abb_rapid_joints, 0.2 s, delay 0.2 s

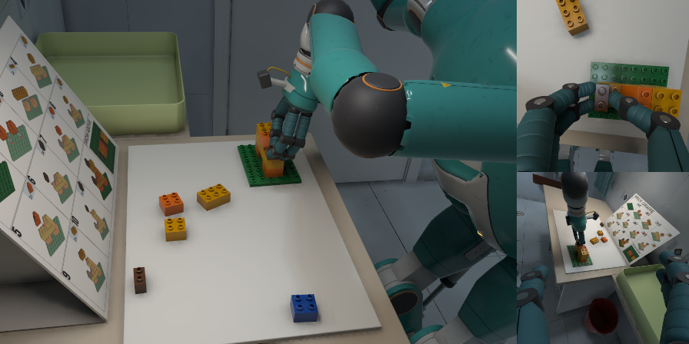R joints -5 60 87 121 -43 88 -145, 291 -392 302, 56 73 -38, 81 -40 42, 126, tips 0 -75 146, 12 74 147, -12 74 147. L joints 122 22 -75 104 -104 98 14, 422 -100 73, 31 4 -95, -4 -100 -5, 13, tips 0 15 144, 12 -16 146, -12 -16 146. Torso joints 356. Base. Camera 695 657 586, -25 -78 -58, -96 26 6
T_ROB_R: MoveAbsJ [-4.7,60.1,86.9,120.6,-43.3,88.3,-144.7], vmax, fine, tool0;
T_ROB_R: g_MoveTo 126.1;
T_ROB_R: Set_thumb [0.0,-74.9,145.6];
T_ROB_R: Set_index [11.5,73.6,146.7];
T_ROB_R: Set_middle [-11.5,73.6,146.7];
T_ROB_L: MoveAbsJ [121.5,22.4,-74.6,104.2,-103.9,97.6,14.3], vmax, fine, tool0;
T_ROB_L: g_MoveTo 13.4;
T_ROB_L: Set_thumb [0.0,14.5,143.6];
T_ROB_L: Set_index [11.5,-16.0,145.6];
T_ROB_L: Set_middle [-11.5,-16.0,145.5];
Set_torso [356.5];
Set_base [0.0,0.0,0.0];

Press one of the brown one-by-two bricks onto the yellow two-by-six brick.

T_ROB_L: MoveAbsJ [122.1,23.0,-73.9,104.3,-103.1,97.8,12.9], vmax, fine, tool0;
T_ROB_L: g_MoveTo 19.3;
T_ROB_L: Set_thumb [0.0,19.2,143.4];
T_ROB_L: Set_index [11.5,-20.5,145.4];
T_ROB_L: Set_middle [-11.5,-20.6,145.4];
Set_base [0.0,0.1,0.0];
